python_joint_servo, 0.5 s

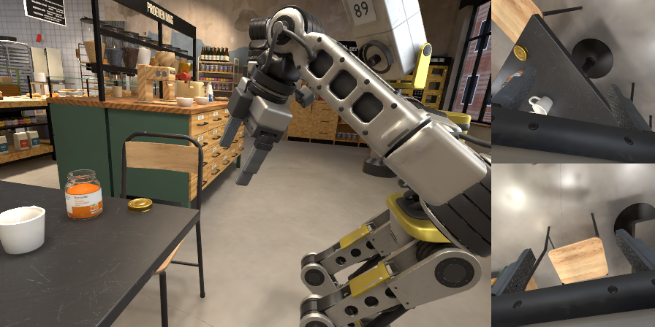R joints 124 11 -94 81 -57 98 -109, 404 5 261, 0 0 -100, 0 100 0, 110. L joints 14 79 22 118 95 -100 64, 374 383 196, 41 -17 -90, -50 78 -38, 96. Torso joints 240. Camera 269 824 310, 18 -95 -26, -98 -21 6
right.servo_j([2.167, 0.188, -1.635, 1.407, -0.999, 1.711, -1.900])
right.gripper.move(0.110)
left.servo_j([0.245, 1.379, 0.376, 2.060, 1.651, -1.753, 1.117])
left.gripper.move(0.096)
torso.move(0.240)

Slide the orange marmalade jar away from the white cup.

right.servo_j([2.167, 0.187, -1.635, 1.406, -0.999, 1.712, -1.901])
left.servo_j([0.051, 0.883, 0.510, 2.270, 1.244, -1.502, 1.628])
